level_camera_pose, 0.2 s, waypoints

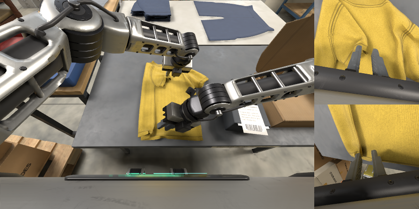R 24 422 169, -53 85 0, 85 53 1, 22. L 66 420 431, -13 92 37, 99 13 0, 23. Base. Head 0 58. Camera 468, 0 85 53, 100 0 0
R506606292447585500585553501022 L516605358487592537599513500023 B500500500 E500500

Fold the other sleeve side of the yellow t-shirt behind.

R511601293447585500585553501022 L517600357487592537599513500023 E500499
